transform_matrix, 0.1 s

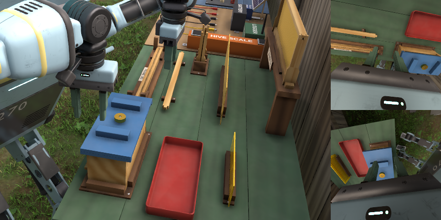R 379 -30 230, 0 0 -100, -87 -50 0, 44. L 357 313 217, 1 0 -100, 35 -94 1, 44. Base. Camera 855 -493 698, -43 70 -57, 82 57 8
right matrix: 0.500 -0.866 -0.002 0.379 -0.866 -0.500 -0.003 -0.030 0.002 0.003 -1.000 0.230; gripper: 0.044
left matrix: 0.935 0.354 0.011 0.357 0.354 -0.935 -0.004 0.313 0.009 0.008 -1.000 0.217; gripper: 0.044
base: 0.000 0.000 0.000

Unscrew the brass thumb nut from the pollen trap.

right matrix: 0.216 -0.976 -0.002 0.374 -0.976 -0.216 -0.002 0.011 0.002 0.003 -1.000 0.209
left matrix: 0.912 0.410 0.011 0.329 0.410 -0.912 -0.003 0.327 0.009 0.008 -1.000 0.204
